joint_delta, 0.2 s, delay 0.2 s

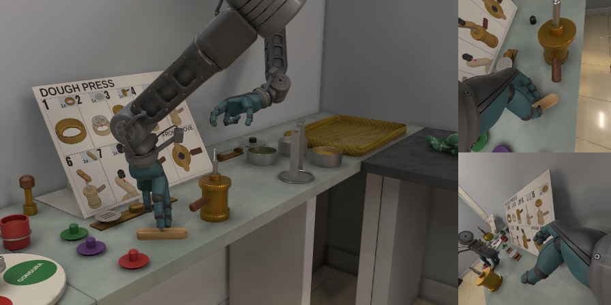R joints -40 49 -51 107 69 48 23, 150 -136 914, 43 80 -43, 88 -48 -1, 80, tips 15 -1 124, 23 94 125, 7 95 125, -10 40 66. L joints 48 34 -97 70 81 -52 -65, 400 215 788, -3 43 -90, 25 88 41, 24, tips 15 -28 124, 23 -67 125, 6 -67 125, -10 -40 66. Torso joints 556. Base. Camera 530 1165 1215, -27 -92 -28, -96 28 1

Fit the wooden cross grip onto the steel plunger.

R500500500500500500500499t500500500i500501500m500500500r500500500 L471525552477597509382515t500508500i500493500m500493500r500500500 B500500500
